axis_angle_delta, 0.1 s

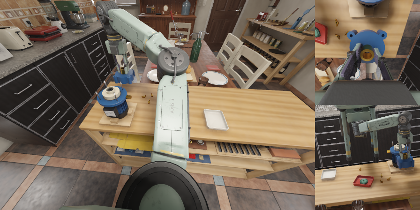R 778 254 191, 0 0 -100, 0 100 0, 32. Base. Head 5 47. Camera 236 7 490, 68 6 -73, 9 -100 0

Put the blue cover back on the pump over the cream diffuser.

position: -2.2 0.1 5.5; rotation: -0.27 -0.26 -0.93 0.3; gripper: 0.0
base: 0.0 0.0 0.0
